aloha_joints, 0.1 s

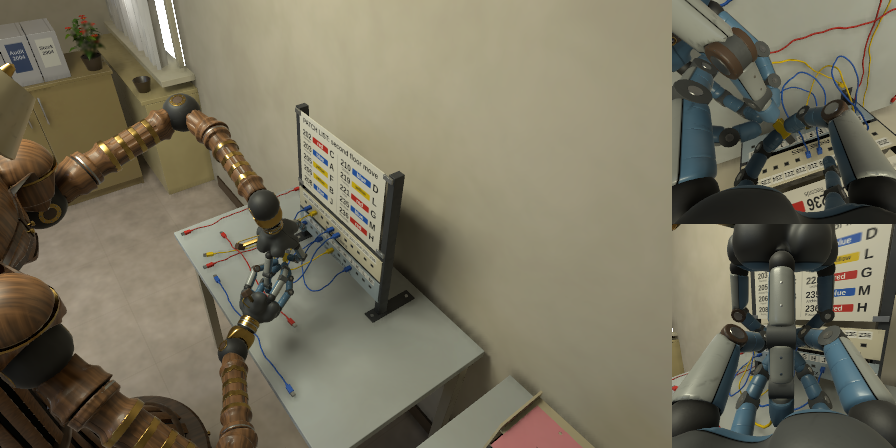R joints 53 59 -125 117 98 49 80, 649 38 1021, 73 60 31, 62 -41 -67, 25, tips 0 -22 176, 21 0 176, 0 22 176, -22 0 176. L joints 26 104 -102 108 84 -84 32, 679 65 1028, 24 20 -95, -64 77 0, 9, tips 0 14 162, 117 0 177, 0 -15 162, -115 0 177. Torso joints 322. Base. Camera 374 -920 2049, 33 68 -65, 91 -42 2
[0.453, 1.820, -1.778, 1.884, 1.468, -1.460, 0.553, 0.05, 0.000, 0.014, 0.162, 0.117, 0.000, 0.177, 0.000, -0.015, 0.162, -0.115, 0.000, 0.177, 0.928, 1.025, -2.180, 2.038, 1.710, 0.850, 1.393, 0.13, 0.000, -0.022, 0.176, 0.021, 0.000, 0.176, 0.000, 0.022, 0.176, -0.022, 0.000, 0.176, 0.322, 0.000, 0.000, 0.000]

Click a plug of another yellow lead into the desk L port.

[0.453, 1.820, -1.777, 1.882, 1.470, -1.461, 0.551, 0.00, 0.000, 0.004, 0.155, 0.117, 0.000, 0.177, 0.000, -0.001, 0.152, -0.115, 0.000, 0.178, 0.903, 1.018, -2.155, 2.016, 1.727, 0.842, 1.388, 0.16, 0.000, -0.026, 0.179, 0.025, 0.000, 0.179, 0.000, 0.026, 0.178, -0.025, 0.000, 0.179, 0.322, 0.000, 0.000, 0.000]
